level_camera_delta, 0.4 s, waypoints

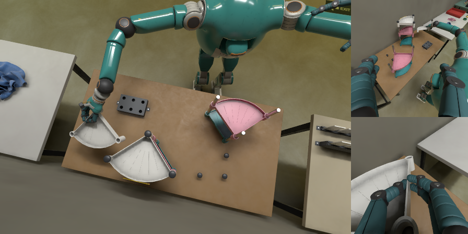R -462 1000 211, -59 62 -51, -62 6 78, 0, tips 0 -9 144, 12 3 144, -12 6 147. L 497 570 417, -71 58 -41, -50 0 87, 126, tips 0 75 145, 12 -74 147, -12 -74 147. Base. Camera 1208, -1 98 22, 100 1 0

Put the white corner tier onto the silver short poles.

R549360479500460478501t500537472i500475485m500467478 L500500500 B500500500
